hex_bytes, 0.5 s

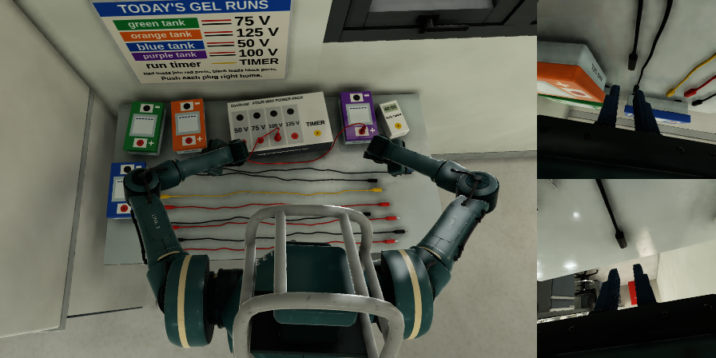R 485 1121 406, 70 71 -3, 3 1 100, 21. L -234 1122 419, -70 71 10, -14 0 -99, 21. Base. Camera 1193, 0 95 30, 100 0 0

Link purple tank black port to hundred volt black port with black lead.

97C80EA02800800800CF79667F89FF80A802821CF7800800800
